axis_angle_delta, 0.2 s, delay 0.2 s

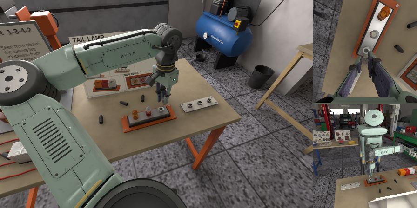R 620 -168 911, 0 0 -100, 90 44 0, 16. Base. Camera 233 -22 1316, 66 -19 -73, -28 -96 0

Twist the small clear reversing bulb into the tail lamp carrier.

position: 0.0 1.1 -1.4; rotation: 0.00 0.00 1.00 3.6; gripper: 1.3
base: 0.0 0.0 0.0
